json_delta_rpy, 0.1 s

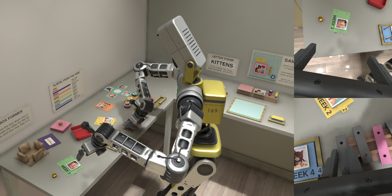R 375 -85 42, 52 -24 -82, -41 -91 0, 21. L 466 356 204, 43 -37 -82, -65 -76 0, 110. Base. Camera 142 1226 1007, 9 -86 -50, -99 -11 3

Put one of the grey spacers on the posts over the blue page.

{"right": {"position": {"x": 1.4, "y": 7.9, "z": 16.4}, "grip": 0.16}}
